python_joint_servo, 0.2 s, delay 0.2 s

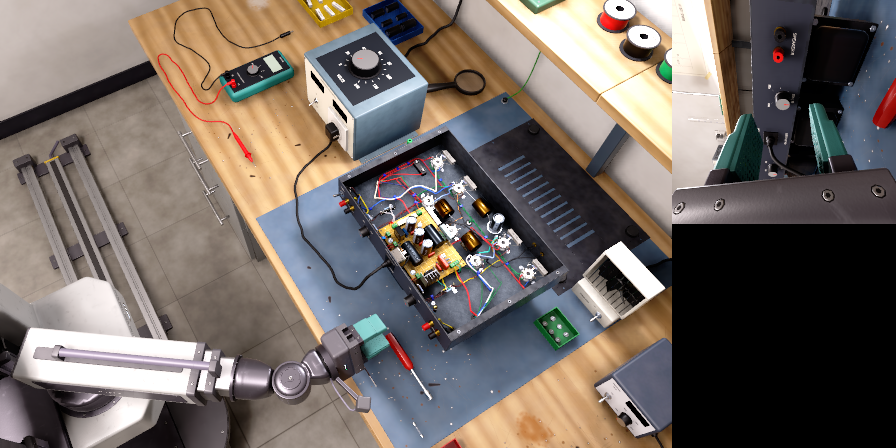R joints 36 8 10 90 -36 164, 572 -242 118, 100 0 0, 0 -28 -96, 46. Torso joints 450. Camera 352 -489 1139, 23 42 -88, 86 -50 -1
arm.servo_j([0.622, 0.008, 0.010, 1.569, -0.627, 2.859])
arm.gripper.move(0.046)
torso.move(0.450)

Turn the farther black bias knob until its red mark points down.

finish()
